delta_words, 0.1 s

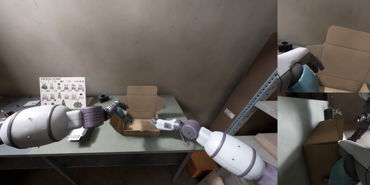R 144 579 485, -15 58 80, -98 -17 -6, 3, tips 13 47 150, 29 70 151, 5 71 156. L -73 451 442, 64 74 21, 31 0 -95, 103, tips 22 2 153, 30 -120 155, 6 -123 154. Base. Head 0 33. Camera 621, 0 54 84, 100 0 0

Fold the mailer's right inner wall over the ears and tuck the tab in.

R left 1 down 23 away 1 tipaway 0 close 3t509509498i500499500m502489496 L down 2 away 3 tipaway 0 close 18t500489500i500510500m500511500 B500500500
